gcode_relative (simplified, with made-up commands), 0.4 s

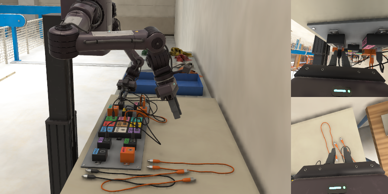R 442 -416 251, 37 -6 -93, -17 -99 0, 25. L 150 321 63, -22 -82 -54, 97 -25 -2, 14. Base. Camera 385 -1541 670, -5 95 -31, 100 6 2

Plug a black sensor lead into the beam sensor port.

T1 G91 G1 X0.1 Y0.3 Z0.1
T2 G91 G1 X0.6 Y0.0 Z0.1 A0.1 B-0.2 C-0.4 S28.5
